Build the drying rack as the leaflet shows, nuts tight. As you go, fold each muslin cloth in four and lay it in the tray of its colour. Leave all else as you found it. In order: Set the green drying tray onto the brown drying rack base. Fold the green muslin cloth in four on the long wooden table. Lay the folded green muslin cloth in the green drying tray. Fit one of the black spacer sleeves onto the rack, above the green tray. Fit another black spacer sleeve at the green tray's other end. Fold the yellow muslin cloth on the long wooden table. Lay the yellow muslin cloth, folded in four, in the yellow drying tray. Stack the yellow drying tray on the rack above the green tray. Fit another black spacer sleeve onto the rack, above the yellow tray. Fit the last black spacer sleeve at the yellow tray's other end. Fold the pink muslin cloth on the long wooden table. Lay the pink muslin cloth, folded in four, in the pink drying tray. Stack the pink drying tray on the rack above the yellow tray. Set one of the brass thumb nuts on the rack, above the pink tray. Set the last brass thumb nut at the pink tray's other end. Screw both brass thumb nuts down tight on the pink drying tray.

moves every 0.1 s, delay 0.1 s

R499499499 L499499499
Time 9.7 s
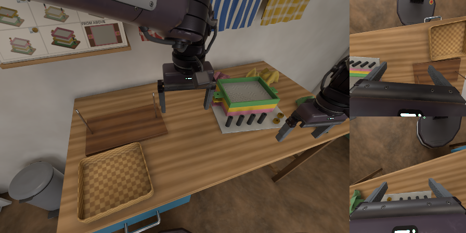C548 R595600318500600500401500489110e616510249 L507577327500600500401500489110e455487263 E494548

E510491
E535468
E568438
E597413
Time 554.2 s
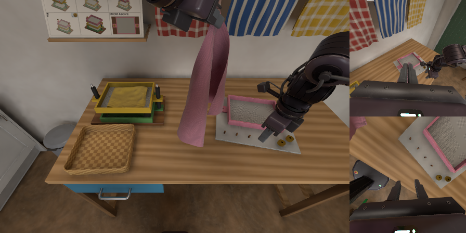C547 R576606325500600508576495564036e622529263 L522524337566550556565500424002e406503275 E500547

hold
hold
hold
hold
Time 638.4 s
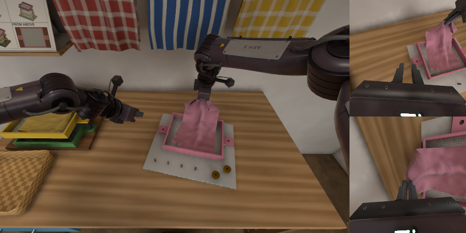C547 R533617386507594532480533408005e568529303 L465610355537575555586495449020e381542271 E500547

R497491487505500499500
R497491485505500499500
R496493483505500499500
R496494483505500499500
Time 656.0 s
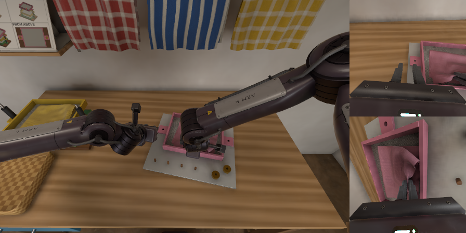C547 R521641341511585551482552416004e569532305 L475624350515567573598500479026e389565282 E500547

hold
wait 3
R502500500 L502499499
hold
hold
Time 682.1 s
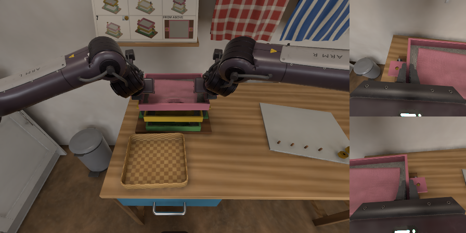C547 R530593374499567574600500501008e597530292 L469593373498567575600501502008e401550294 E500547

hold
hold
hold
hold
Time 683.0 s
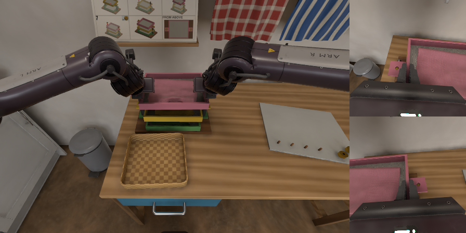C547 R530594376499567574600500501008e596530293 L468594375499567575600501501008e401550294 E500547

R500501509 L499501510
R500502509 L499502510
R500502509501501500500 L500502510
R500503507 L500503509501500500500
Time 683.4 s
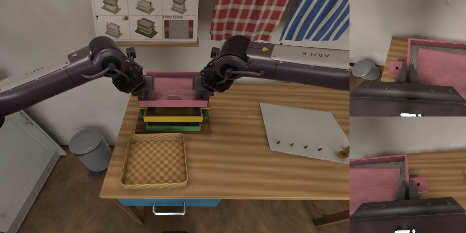C547 R529595380500567574600500500008e594531295 L468595380499567574600501500008e402551295 E500547

R500504505 L499505507
R500504504 L499505504500500500500
R500503502 L499503502
R500501500500501500500 L500501501
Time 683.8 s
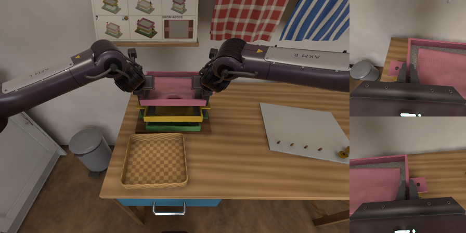C547 R529597384500567574600500500008e593533296 L468597384500566575600500500008e402552295 E500547

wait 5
R501499498
hold
hold
hold
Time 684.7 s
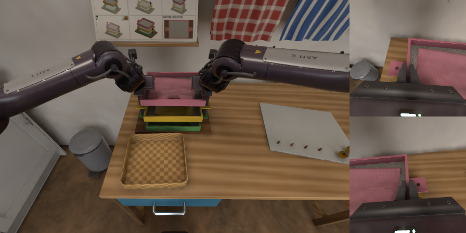C547 R529598384501567574600500499008e592533296 L468598385500567575600501499008e402552295 E500547

hold
R500500499 L499500498
R500501499 L499501498
R501502499 L500502499500499500500
R501502499 L500502499
R501502499 L500503499
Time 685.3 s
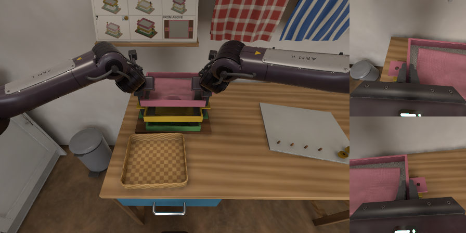C547 R529599384501567574600500499008e592533296 L468598385500567575600501500008e403552295 E500547

R501502499 L499503498
R500502499 L499502498
R501502499 L499502499
R501502499 L500502499
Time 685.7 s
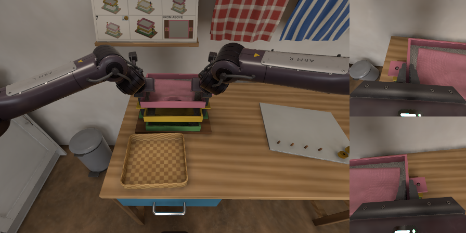C547 R529600384500567574600500499008e592534296 L468600384500567575600500500008e402553295 E500547

R501501498
R501501498 L500500498
L499500498
hold
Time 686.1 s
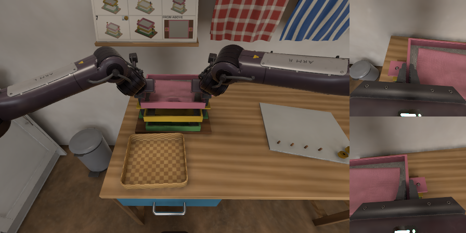C547 R529601384500567574600500499008e592535297 L468601384500567574600501500008e402553295 E500547

hold
L500499499
R501500499 L500500499
R501501499 L500501499
R501502499 L499501499
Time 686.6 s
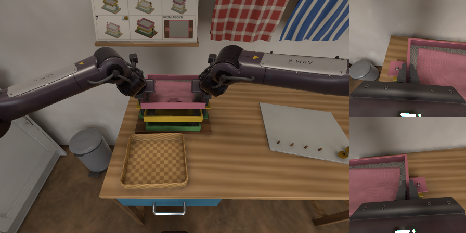C547 R529602384500567574600500499008e592535297 L468602384500567574600500500008e402554295 E500547

R500502499 L499501499
L499502498
R501501498
L500500498
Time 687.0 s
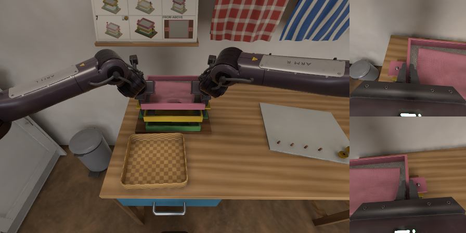C547 R529603384500567574600500499008e592535297 L468603384500567574600500500008e402554295 E500547

R501500499 L500500499
hold
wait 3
R500500498 L499500498
hold
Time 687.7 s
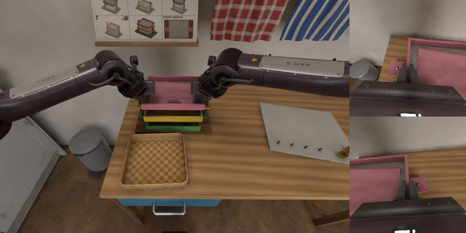C547 R529603384500567574600500499008e592536297 L468603385500567574600500500008e402554295 E500547

R501501499 L499501499
R501500499 L500500499
hold
hold
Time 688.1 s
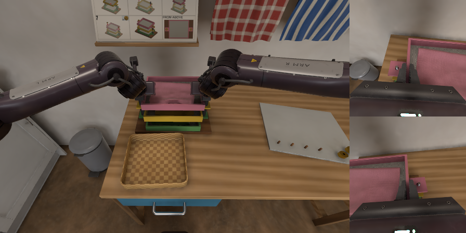C547 R529604384501567574600500499008e592536297 L468604385500567575600500500008e402555295 E500547

R501500499500500500510 L500499499500500500510
R501500499500500500507 L500499499500500500507
hold
hold
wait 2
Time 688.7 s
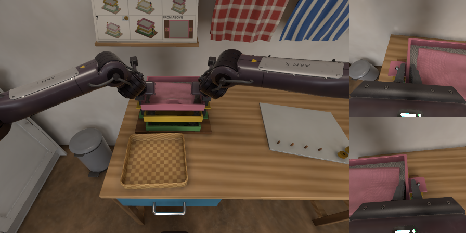C547 R529604384501567574600500499015e592536297 L468604385500567575600500500015e402555295 E500547

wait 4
L501499498
hold
hold
hold
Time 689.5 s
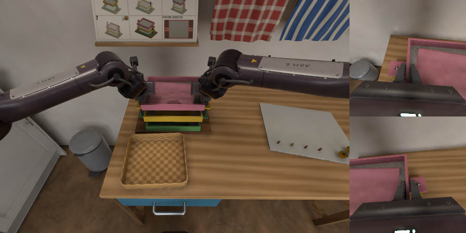C547 R529604384501567574600500499015e592536297 L468604384500567575600500500015e402555295 E500547

R500494495 L500494496
R500488492 L500489492
R500483488 L500483487
R500480484 L500479484
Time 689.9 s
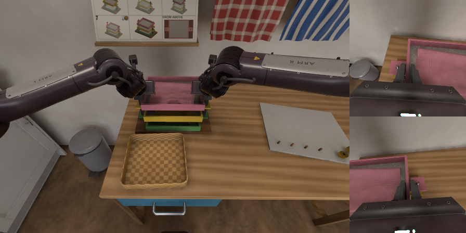C547 R529601382500567574600500499015e593535296 L468601382500567574600500500015e402554294 E500547

R501477481e503487494 L500477481
R501477479 L501478479
R502481477497500500500 L501480477497500500500e501484501
R503487476494500500506 L501486474494500501506e503475500
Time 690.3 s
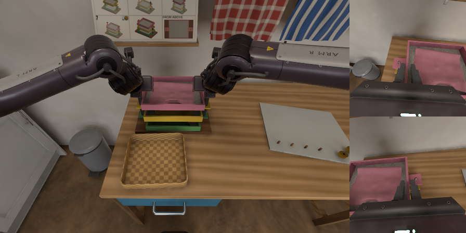C547 R529591374500567574600500499015e596530293 L468591374500567574600500500015e400550294 E500547

R506495475489500500500 L501495471489500501500e503473499
R509502472485500500510 L501502469485499500510e506475500
R510504471483500500500e503492495 L502504468483499500500e507474499
R510506471483500500506e501488494 L502505467483500500514e507472497
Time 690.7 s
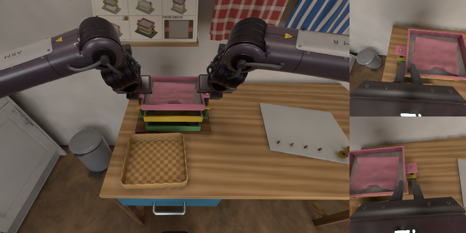C547 R532590363500579561600500500025e598527290 L468590362500579561600500500019e401539293 E500547

R509505471483499500500e500486493 L501503466483500500500e507472496
R509506470483499500505e499487493 L501504466483499500505e508476496
R509510472483500500500e497489496 L502509469483499500500e509484499
R509515475483500500505e496492499 L503515473483500500505e509492503
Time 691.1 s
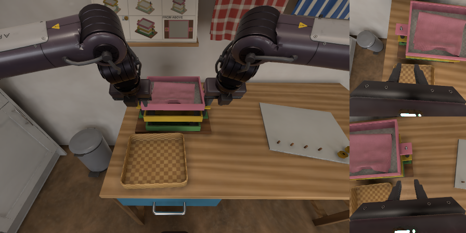C547 R536593350500592538600500500034e599521287 L469592348499592539600501501034e403527291 E500547

R508521478484500500500e493493501 L504522477483500500500e511494504
R508525480484500500505e493498504 L504525479483500500505e513493504
R508524481485500500500e494504507 L503524481485500500500e513494505
R507520482487500500500e494503507 L503520483487500500500e511496505
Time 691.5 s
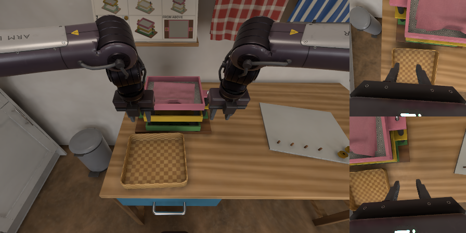C547 R540603341500599515600500500044e598518286 L471602338499599515600501501044e408524292 E500547

R505516485489500500500e494503506 L502516485490500500500e510499505
R503511489492500500500 L502512489492500500500e508499504
R502506493 L500506494
R501501497499500500503 L500501498499500499503
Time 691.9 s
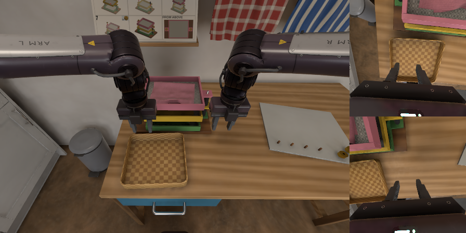C547 R542609336500600500600500500044e596520288 L472609333499600500600501501044e411522293 E500547

hold
R499499499
hold
hold
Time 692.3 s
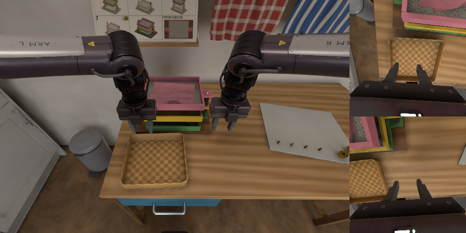C547 R542610336500600499600500500047e596520288 L472609333500600500600500501047e411522294 E500547

hold
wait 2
B500497500
B500492500
B500486500
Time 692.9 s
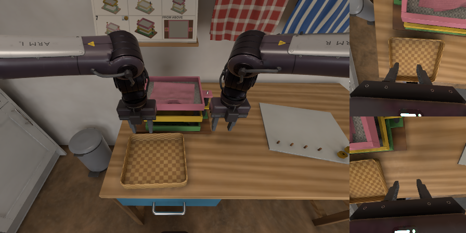C547 R542610336500600500600500500047e597520288 L472609333500600500600500501047e412522293 E500547

B500480500
B500475500
B500470500
B499465499
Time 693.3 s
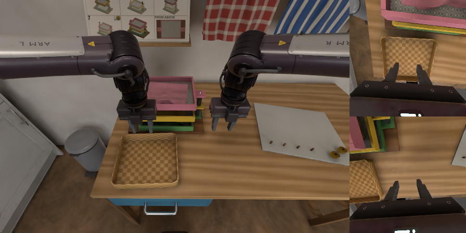C547 R542610336500600500600500500047e595520288 L472609333500600500600500501047e410522293 E500547

B499460500
B499455500
B500451500
B500448499
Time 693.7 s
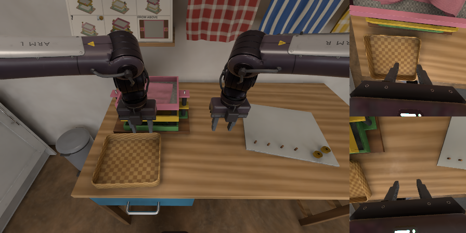C547 R542609336500600500600500500047e594520288 L472609333500600500600500501047e409522294 E500547

B499445499
B499441500
B499438500
L501499498 B500436500
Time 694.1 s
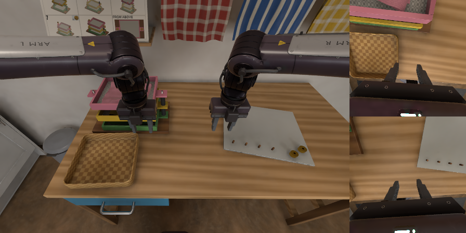C547 R542610336500600500600500500047e593520288 L472609333500600500600500501047e408522294 E500547

B499435499
B499434499
B499433499
B500432500
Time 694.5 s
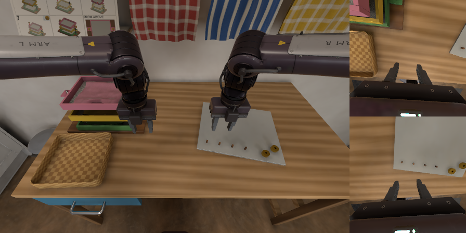C547 R542610336500600499600500500047e596520288 L472609333500600500600500501047e411522293 E500547

B500433500
B499433500
B499434499
B499436499
